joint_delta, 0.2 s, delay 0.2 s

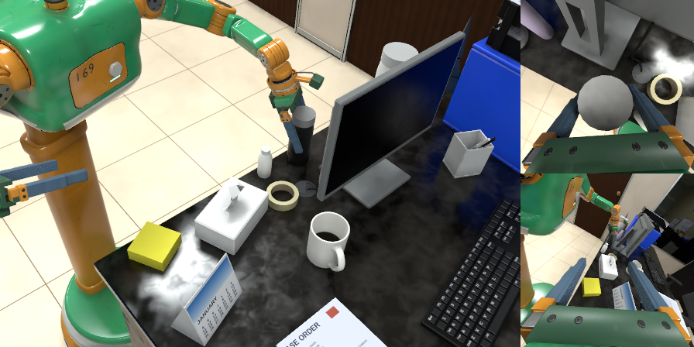R joints -13 48 49 115 -47 103 -74, 249 -193 302, 16 93 -32, 93 -4 36, 80. L joints 15 61 -19 104 -133 77 40, 400 341 81, 37 12 -92, 30 -95 0, 80. Torso joints 791. Camera 809 -497 902, -37 59 -72, 82 57 5

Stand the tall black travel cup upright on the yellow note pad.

L503499497503495505503464
